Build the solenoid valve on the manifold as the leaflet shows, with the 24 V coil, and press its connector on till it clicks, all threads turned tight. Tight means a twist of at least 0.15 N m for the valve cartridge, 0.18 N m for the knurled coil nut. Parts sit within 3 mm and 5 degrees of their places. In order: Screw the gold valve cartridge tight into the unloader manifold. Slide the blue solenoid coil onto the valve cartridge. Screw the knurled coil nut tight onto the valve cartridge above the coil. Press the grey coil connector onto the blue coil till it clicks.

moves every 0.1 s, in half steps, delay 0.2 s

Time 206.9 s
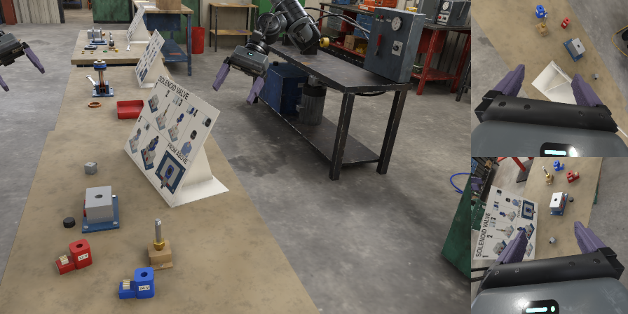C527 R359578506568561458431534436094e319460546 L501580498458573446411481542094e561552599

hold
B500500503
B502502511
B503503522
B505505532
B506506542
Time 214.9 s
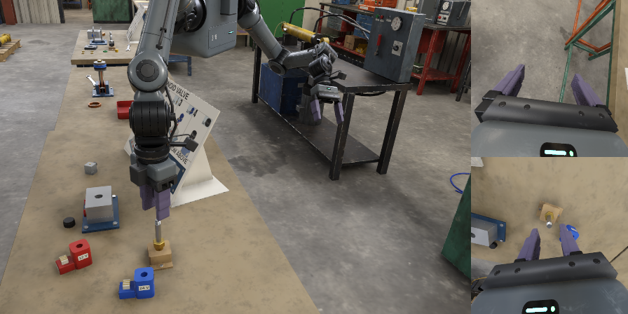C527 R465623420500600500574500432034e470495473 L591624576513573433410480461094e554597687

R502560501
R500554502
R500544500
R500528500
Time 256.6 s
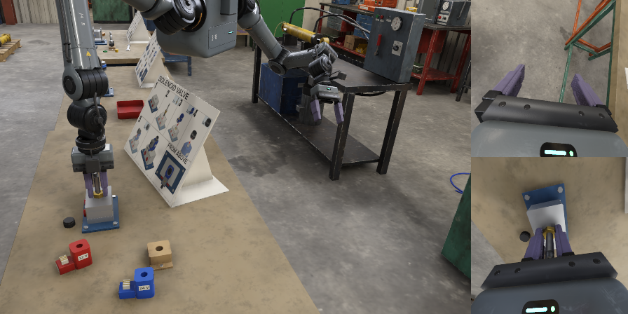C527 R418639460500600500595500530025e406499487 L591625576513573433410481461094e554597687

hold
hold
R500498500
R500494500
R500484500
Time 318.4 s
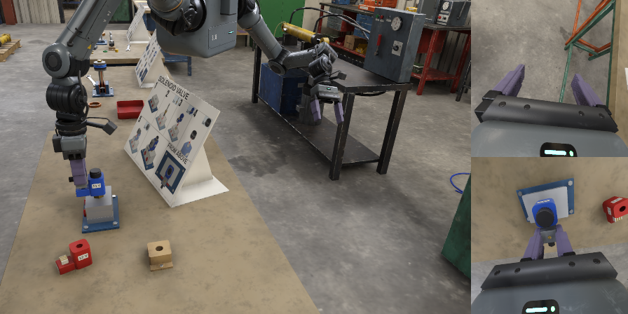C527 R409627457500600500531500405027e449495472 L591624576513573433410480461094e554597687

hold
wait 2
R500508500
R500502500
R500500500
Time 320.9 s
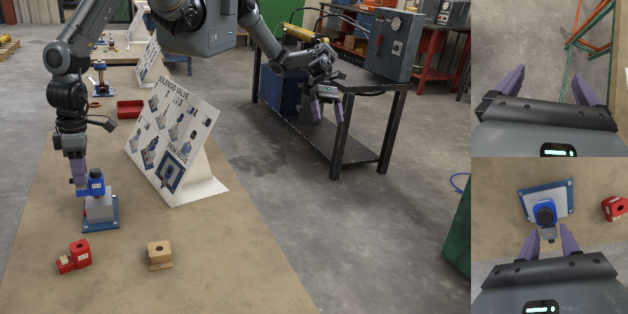C527 R409624457500600499531499405042e450492473 L591625576513573433410480461094e554597687

R524454455461542499500
R532458445452552495500
R535460440444556491500
R535460440443554485500
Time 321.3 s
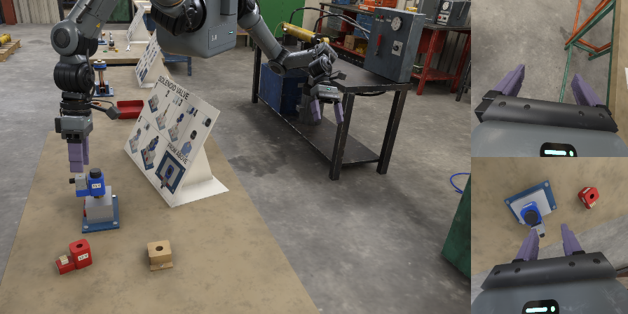C527 R413614451497598480510480402053e454483479 L591625576513573433410480461094e554598687

R535458442441552479500
R533458443442548475500
R532460447446540474500e482500500
R525468459455530476500e484506494
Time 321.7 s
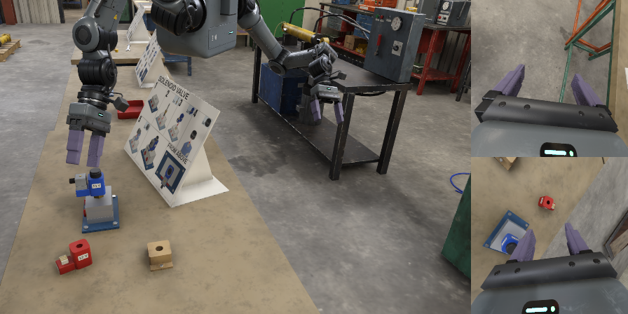C527 R421605437491582443467444424060e453476485 L591625576513573433410481461094e554598687

R518478473469520481500e484508494
R509488486483510490500e487504497
R504494493493504498500
hold
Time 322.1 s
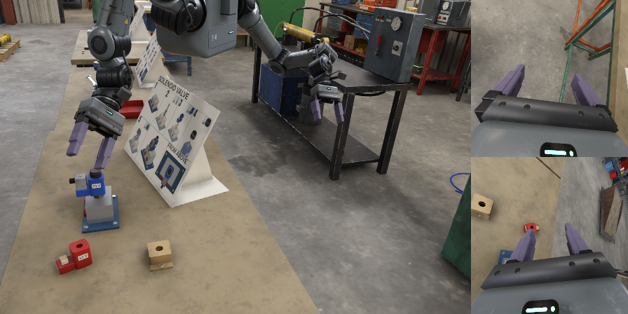C527 R426598429488561422441432456060e449477485 L591625576513573433410481461094e554597687

hold
R500502500500500500500
hold
R500500500
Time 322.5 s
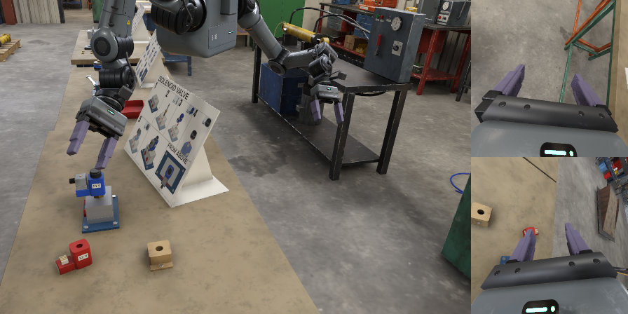C527 R427597428487559420439432459060e448477485 L591625576513573433410480461094e554597687

hold
hold
hold
hold
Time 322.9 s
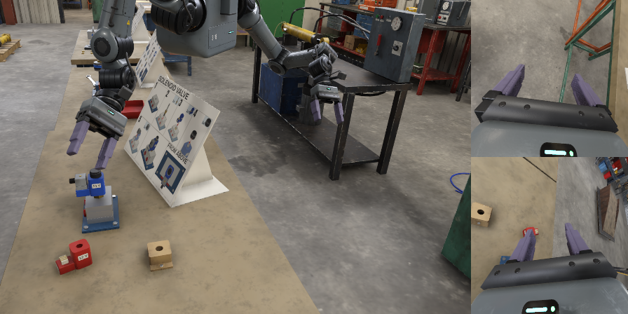C527 R427597428487559420439432459060e448477485 L591625576513573433410480461094e554597687

hold
hold
hold
hold
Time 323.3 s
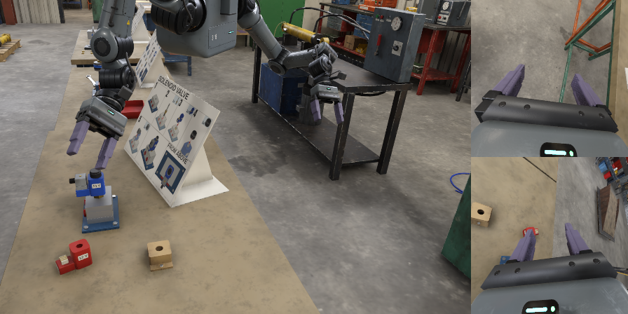C527 R427597428487559420439432459060e448477485 L591625576513573433410480461094e554597687

done
